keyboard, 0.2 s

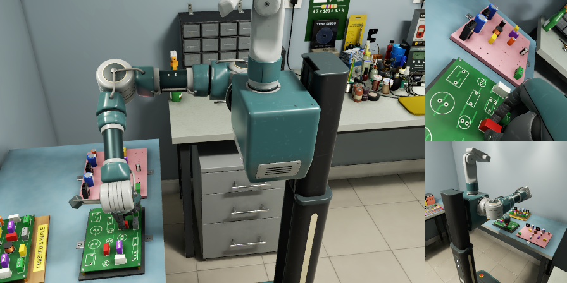R -252 851 842, -1 100 2, -11 -2 99, 1, tips 15 37 124, 16 59 125, 7 45 63, -10 42 56, -22 41 51. Base. Camera 885, 0 56 83, 100 0 0

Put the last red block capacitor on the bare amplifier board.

> z4 thumb 0 -5 0 index 0 4 0
